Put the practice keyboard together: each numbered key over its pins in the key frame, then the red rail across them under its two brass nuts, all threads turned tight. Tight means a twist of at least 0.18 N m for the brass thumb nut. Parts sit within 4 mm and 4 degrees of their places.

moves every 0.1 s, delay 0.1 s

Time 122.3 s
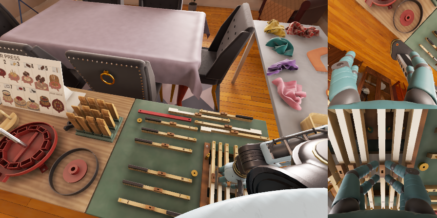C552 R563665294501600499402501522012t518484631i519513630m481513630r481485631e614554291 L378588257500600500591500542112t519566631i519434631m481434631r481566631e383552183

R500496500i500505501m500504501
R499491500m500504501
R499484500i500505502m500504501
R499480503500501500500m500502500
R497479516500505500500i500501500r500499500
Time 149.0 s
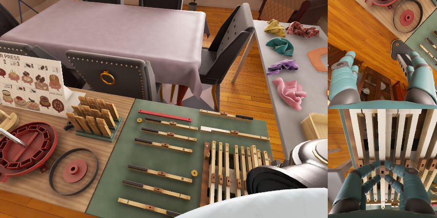C552 R590658288498600501402498520006t518489631i519512630m481512631r481489630e619536264 L378588257500600500591500542112t519566631i519434631m481434631r481566631e383552183

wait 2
R500502499501500500500
R500505499503500499500
R500506499504500499500
R500506499504500499500
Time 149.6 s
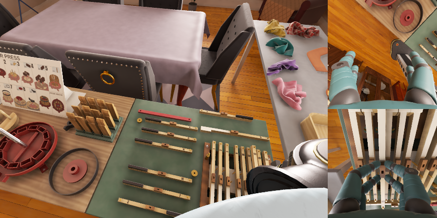C552 R589659288499600504402498520006t518489631i519512630m481512631r481489630e620538263 L378588257500600500591500542112t519566631i519434631m481434631r481566631e383552183

R500506498504500499500e501505499
R500506498504500499500e501504500
R500506498504500499500e501503502
R500505498t500504499i500493497m500492497r500507497e501503500
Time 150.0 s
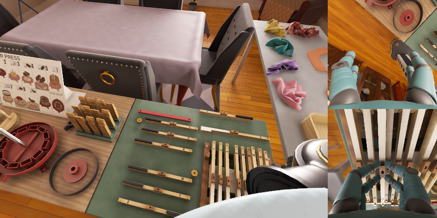C552 R589661288500600508402499520005t518489630i519511630m481512631r481489630e620540263 L378588257500600500591500542112t519566631i519434631m481434631r481566631e383552183

R500503498502500500500t500503499i500495498m500493497r500506497e500503500
Ri500495498m500492497r500507497e500502500
Rt500505499i500495499m500491497r500509497
Rt500505498i500494498m500490496r500510496
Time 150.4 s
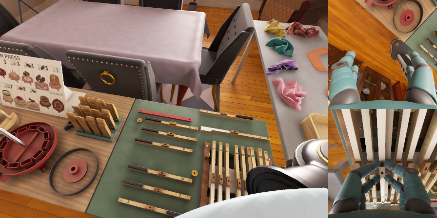C552 R589662288500600509402498520005t518489631i519510629m481512631r481488631e620540263 L378588257500600500591500542112t519566631i519434631m481434631r481566631e383552183

hold
Rt500504498i500496499m500493497r500508497
Rt500501500i500499500m500498499r500502499
Rt500499500i500501500m500501500r500499500
Rt500497500i500503500m500503500r500497500
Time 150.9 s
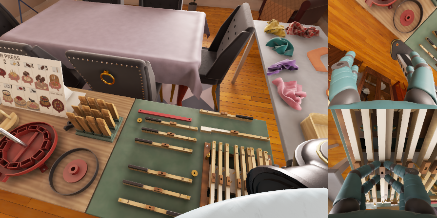C552 R589662288500600509402498520006t518488631i519511629m481512631r481487631e620540263 L378588257500600500591500542112t519566631i519434631m481434631r481566631e383552183

Rt500496500i500504500m500503500r500497500
Rt500497500i500504501
Ri500504501m500502500
Ri500504502m500502500
